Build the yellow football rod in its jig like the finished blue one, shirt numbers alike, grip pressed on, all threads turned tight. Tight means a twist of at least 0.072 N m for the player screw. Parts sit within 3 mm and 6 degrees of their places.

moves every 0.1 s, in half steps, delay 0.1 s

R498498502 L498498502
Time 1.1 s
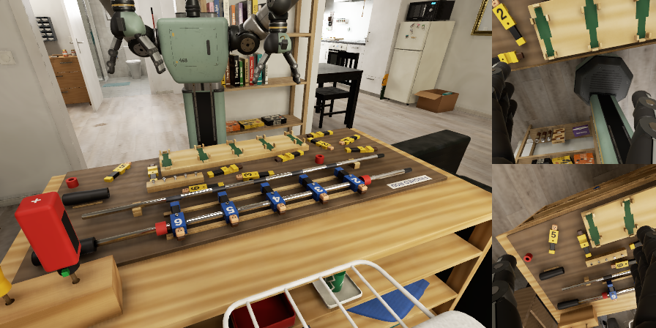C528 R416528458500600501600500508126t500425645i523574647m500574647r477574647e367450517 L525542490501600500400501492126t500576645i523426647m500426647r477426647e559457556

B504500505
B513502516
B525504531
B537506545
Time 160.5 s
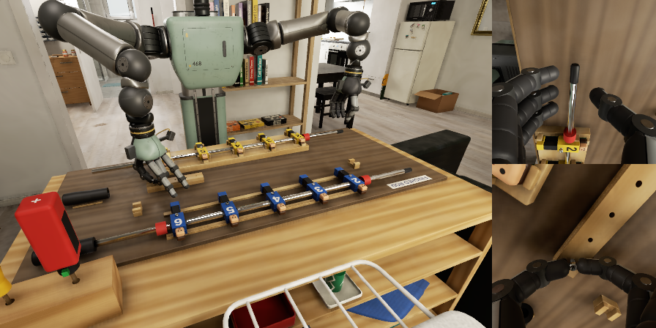C528 R434597407500600500587500452006t500486629i523599632m500510630r477599632e378496446 L592579496492600497535500406034t500527645i523475646m500475647r477475646e597497570

R498450509i500495504r500494505
R499452549i500495504r500496502e479470515
R495464595r500499500e462472521
R494474616i500497502r500499500e456484522
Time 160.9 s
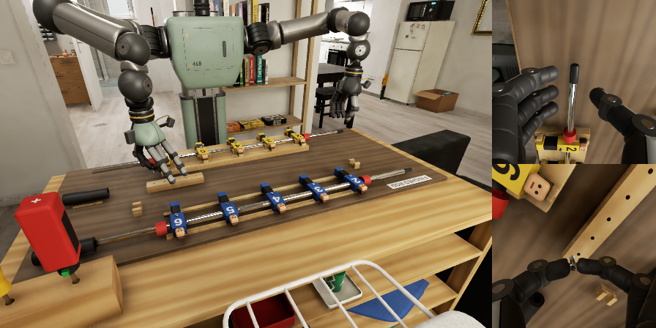C528 R434589414500600500587500452005t500487629i523593637m500510630r477592637e375491448 L592579496492600497535500406034t500527645i523475646m500475647r477475646e597497570

R493482612e463492519
R494490598r500498501
R497496579
R497506552
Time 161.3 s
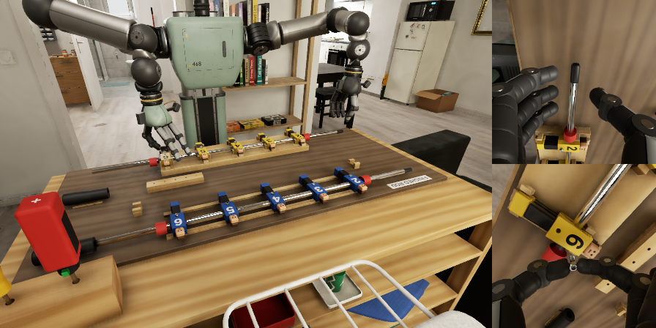C528 R432585436500600499588499452005t500487629i523591638m500510630r477591638e366489453 L592578496492600497535500406034t500527645i523475646m500475647r477475646e597497570

R498512525
R498510511
hold
hold
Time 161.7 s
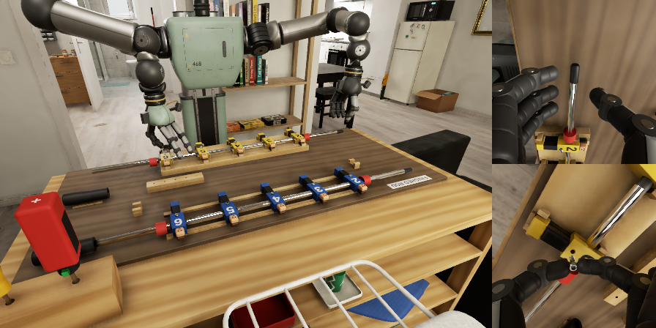C528 R432587441500600500587500452005t500487629i523591638m500510630r477590638e364490453 L592579496492600497535500406034t500527645i523475646m500475647r477475646e597497569

hold
R498502500
R500508498
R500510500
R498510500
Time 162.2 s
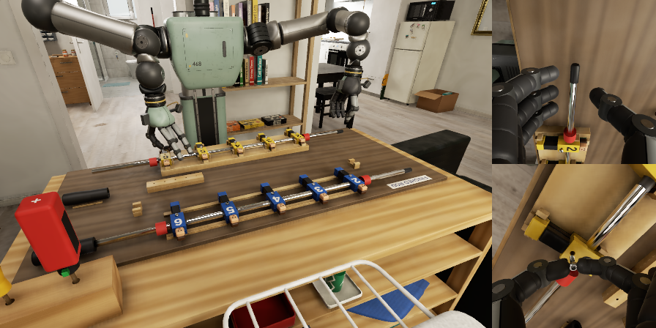C528 R432588441500600500587500452005t500487629i523591638m500510630r477590638e365490453 L592579496492600497535500406034t500527645i523475646m500475647r477475646e597497569

R498510500
R498508502
R497510503
R497510503
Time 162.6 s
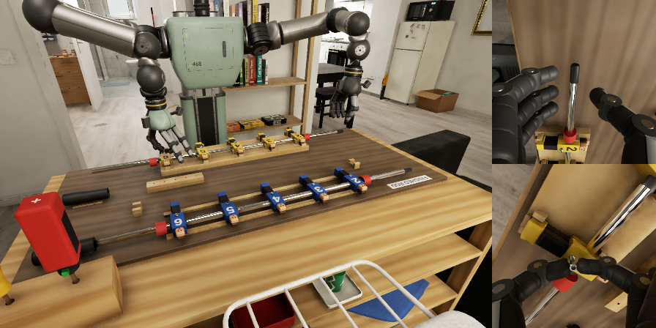C528 R433591441500600500588500452005t500487629i523591638m500510630r477590638e365492452 L592579496492600497535500406034t500527645i523475646m500475647r477475646e597497570

hold
hold
R498500500
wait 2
R498498502
Rt500501500m500498499
Rt500501500m500499500
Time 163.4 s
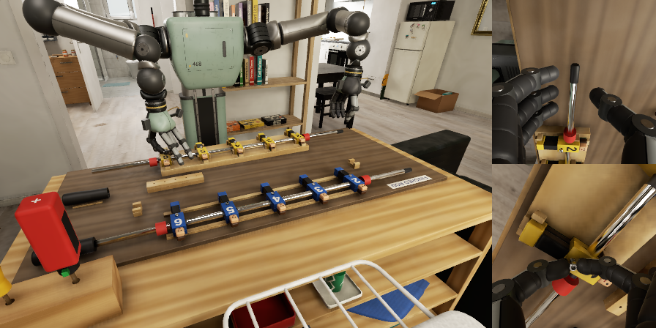C528 R432592441500600500587500452005t500487629i523591638m500510630r477590638e365492452 L592579496492600497535500406034t500527645i523475646m500475647r477475646e597497570

Rt500499500m500501500
hold
Rt500498500m500501500
Rm500501500
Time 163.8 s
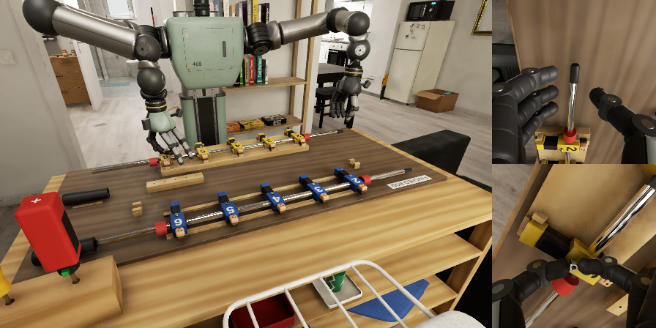C528 R432592441500600500588500452007t500486629i523591638m500511631r477590638e365492452 L592579496492600497535500406034t500527645i523475646m500475647r477475646e597497570

Rt500495500m500505500
Ri500501499r500502499
R498486500t500497500i500506495r500507496
R498464500i500509493r500508495
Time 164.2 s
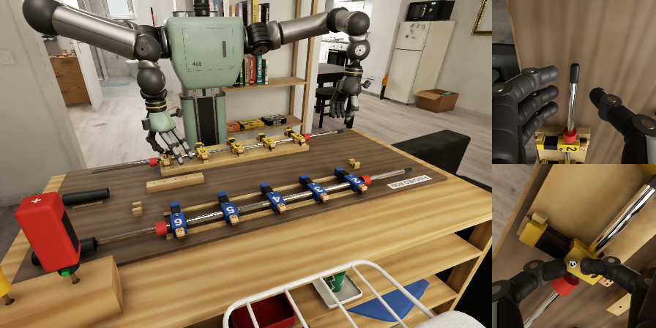C528 R432592441500600500587500452014t500483629i523591638m500515631r477591638e365492452 L592579496492600497535500406034t500527645i523475646m500475647r477475646e597497570

R498444502i500509494r500508494e496470511
R498432502e500456516
R498444502i500503497r500504497e501460514
R498472502i500502498
